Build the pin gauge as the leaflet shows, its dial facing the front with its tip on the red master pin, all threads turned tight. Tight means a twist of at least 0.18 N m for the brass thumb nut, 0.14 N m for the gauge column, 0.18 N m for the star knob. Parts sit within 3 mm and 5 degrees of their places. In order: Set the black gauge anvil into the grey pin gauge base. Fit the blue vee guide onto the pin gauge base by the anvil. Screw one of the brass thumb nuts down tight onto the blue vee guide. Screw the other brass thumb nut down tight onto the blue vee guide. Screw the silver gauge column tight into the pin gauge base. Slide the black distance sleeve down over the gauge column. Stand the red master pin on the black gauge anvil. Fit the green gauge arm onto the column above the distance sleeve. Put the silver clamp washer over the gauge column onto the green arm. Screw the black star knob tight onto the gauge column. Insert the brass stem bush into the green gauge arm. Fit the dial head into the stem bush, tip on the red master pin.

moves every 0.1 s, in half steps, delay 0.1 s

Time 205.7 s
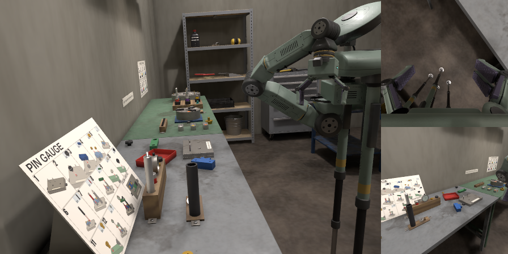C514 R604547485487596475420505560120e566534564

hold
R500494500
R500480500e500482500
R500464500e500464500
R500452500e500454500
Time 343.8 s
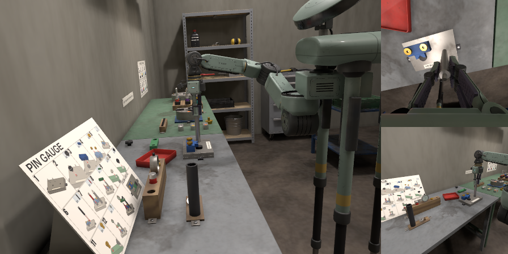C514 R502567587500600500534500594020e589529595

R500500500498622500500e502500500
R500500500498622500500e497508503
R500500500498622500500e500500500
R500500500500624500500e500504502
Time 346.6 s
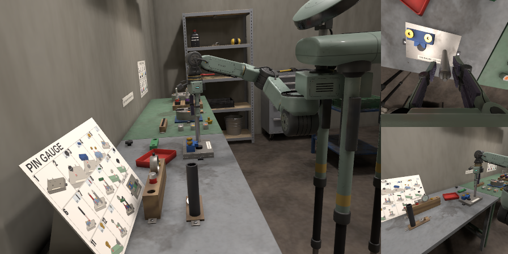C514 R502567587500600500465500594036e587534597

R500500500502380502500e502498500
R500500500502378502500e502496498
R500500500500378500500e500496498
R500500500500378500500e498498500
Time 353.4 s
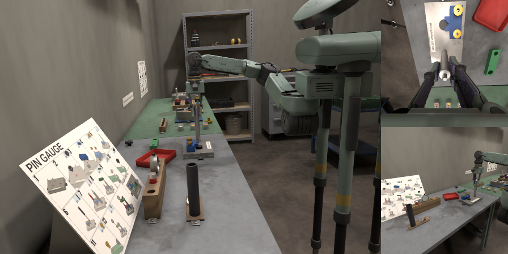C514 R502567587500600499401500512020e589529595

R498498498500620500500e498506502
R498498500498622500500e498500500
R498498500498622500500e498502502
R498498500498624500500e500496498
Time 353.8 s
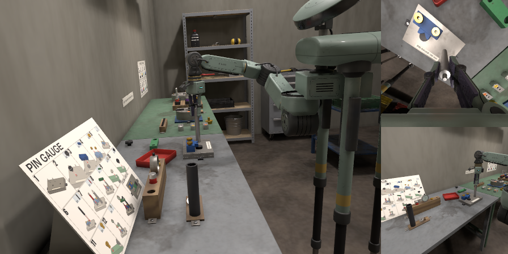C514 R502567587500600500448500585020e589529595

R498498500498622500500e498500500
R498498500500622500500e500496498
R498498500500620500500e497508503
R498498500498624500500
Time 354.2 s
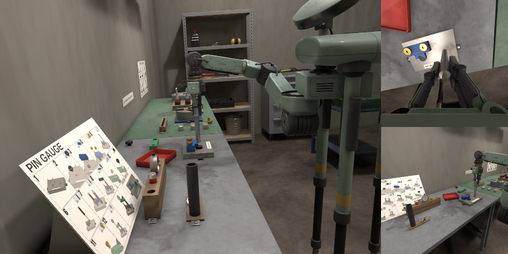C514 R502567587500600500533500594020e589529595

R498498500498622500500e500500500
R500498500500622500500e502500500
R500498500500624500500e500506502
R500498500500622500500e500502500
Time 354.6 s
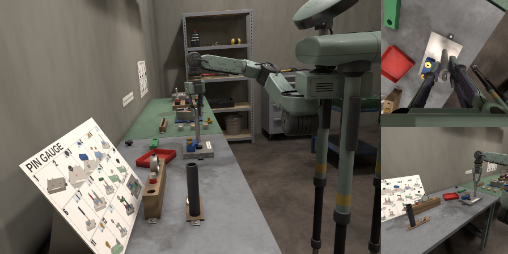C514 R502567587500600499595500532020e589529595

R500498500500624500500e500504502
R500498500498624500500e502494498
R500498498498626500500e500494498
R500500498500616500500e500500500
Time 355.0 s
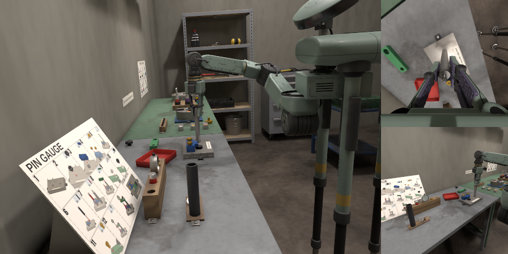C514 R502567587500600499584500446020e589529595

R500500498500574500500
R500500498498528500500
hold
hold
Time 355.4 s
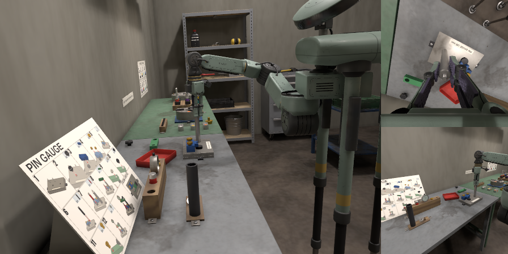C514 R502567587500600500545500410021e589529595

R498500498500510500500
R498500498500518500500e500500500
R500500498500516500500
hold
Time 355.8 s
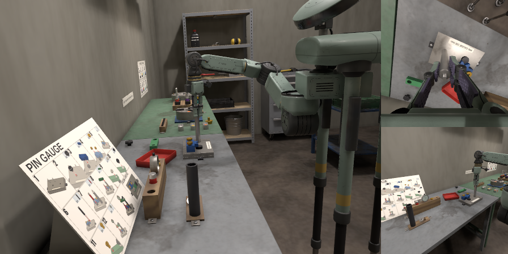C514 R502567587500600500538500408020e589528595

hold
R500500498498450500516
R500500498498400500500
R500500498500378500500
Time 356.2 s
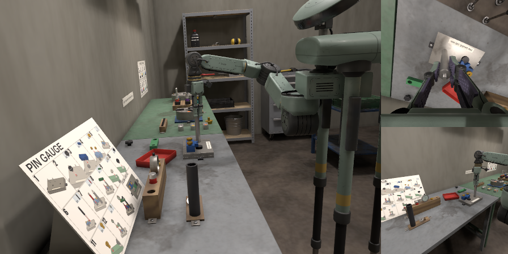C514 R502567587500600500547500412020e589530596

R500500500502376500487
R500500500500378500500e495510503
R500500500500396500500e503492497
R500500500500474500500
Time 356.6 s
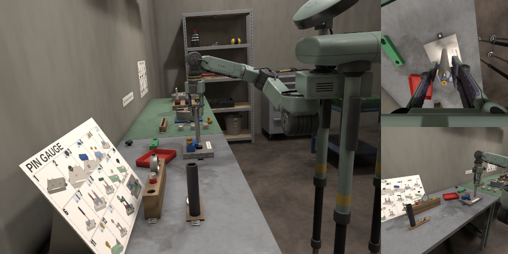C514 R502567587500600499598500482028e587535598

R500500500500562500500
R500500500500606500500e508478492
R500500498500618500500
R500500500498616500500e506482493
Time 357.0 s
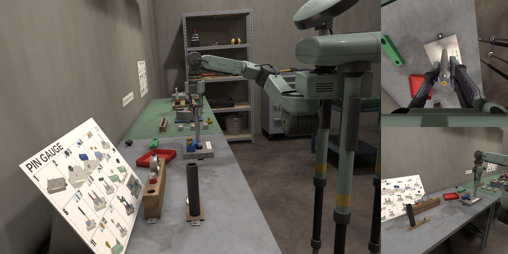C514 R502567587500600500592500462021e589531596

R500500498498610500500e502494498
R500500498500570500500
hold
R498500498498506500500
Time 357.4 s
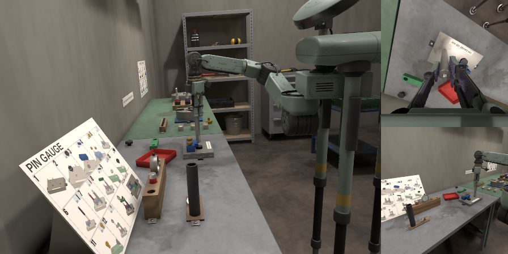C514 R502567587500600500546500411021e589528595

hold
hold
R500500498500500500511
hold
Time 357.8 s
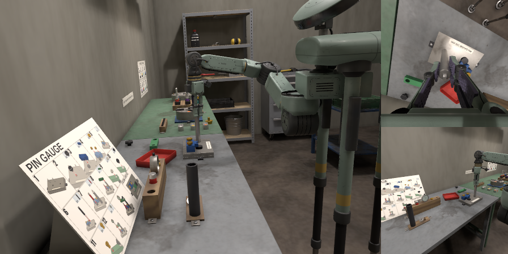C514 R502567587500600500544500410020e589528595

hold
hold
R500500502500500500504
hold
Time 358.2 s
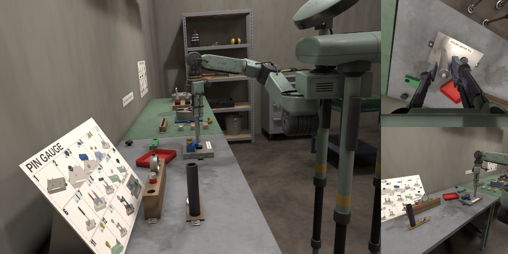C514 R502567587500600500543500410032e589528595

R500496500
R500474500
R500450500e488496497
R500432498e480500497
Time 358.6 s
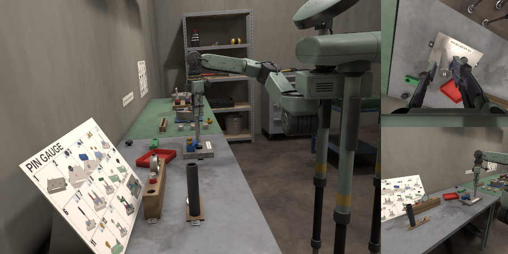C514 R502565587500600500543500410036e589527594

R499428494500498500500e477492493
R500436473500496502500e479488491
R496454446501490504500e483492492
R486476411504476511500e483496494
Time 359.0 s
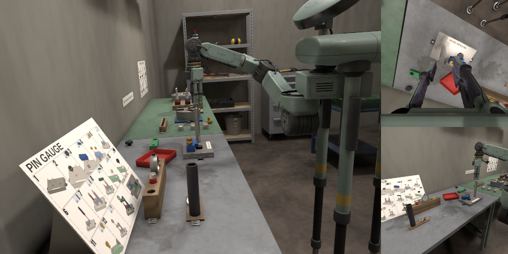C514 R502551585499600499545500411036e585526593

R473492383508460520520e482498496
R468498370515448532500e489506502
R471500366523438544500e496514507
R478500364527434551500e502516509
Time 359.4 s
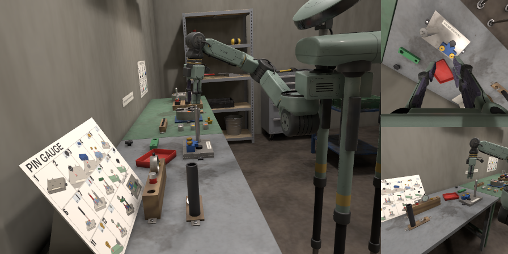C514 R497548563485599504565513425041e582525592

R486498363529434554500e500518508
R494498363529438552500e489514504
R499498362529440546500e474506498
R501500359529440535500e447502488
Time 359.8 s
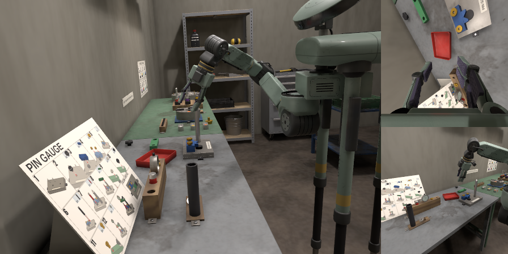C514 R494547534447584509578553467056e581528593

R505500362531442526500e415504477
R507500360534442514500e384504459
R511500363534446506500e378492439
R515502364537448498500e377482417
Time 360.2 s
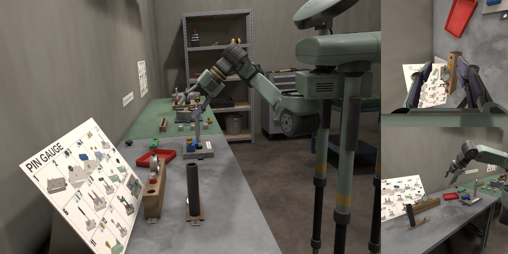C514 R495547505430571500570570514056e564528588

R519500363542448495500e377476394
R521500363546450494500e389468376
R522502366548452495500e401472360
R528502367550452497500e423466353
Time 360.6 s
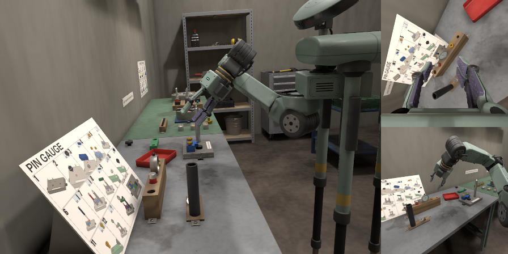C514 R498547476433574496558557558056e539522567

R535502366551452499500e437474346
R541508374551452503500e459474349
R542522378550454505500e474480355
R534546403541462507500e470510378
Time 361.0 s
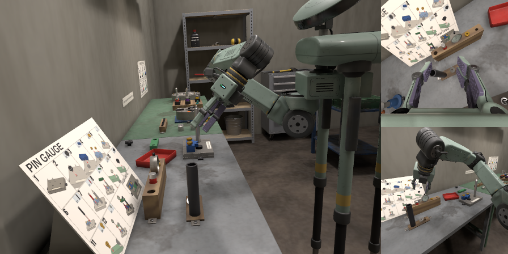C514 R505548448434575501532527591056e525516535

R523572434529470507500e471532413
R500594463519478504500e474536453
R481596483513484505500e479534483
R472576496
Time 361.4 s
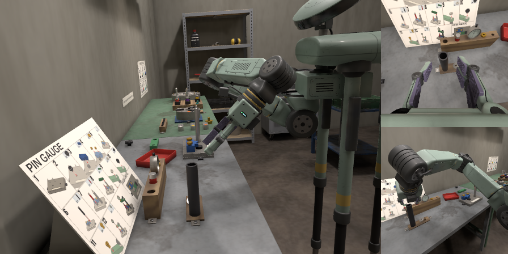C514 R509562433430571505510503599056e520519514

R473546500
R481520502
R491508502
R496504501
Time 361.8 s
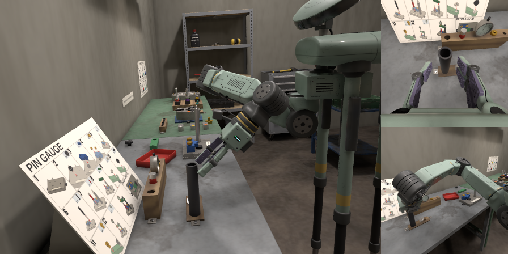C514 R504573432429570504506501600056e517524515

hold
R500500500
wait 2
R491510502502500498500
R483522504
